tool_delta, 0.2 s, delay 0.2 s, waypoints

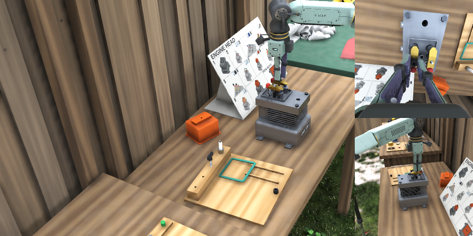R 279 848 1484, 0 100 0, -50 0 -87, 14. Base. Camera 1088, -6 56 83, 99 11 0

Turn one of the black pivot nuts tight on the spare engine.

R500499500500500611486 B499500500
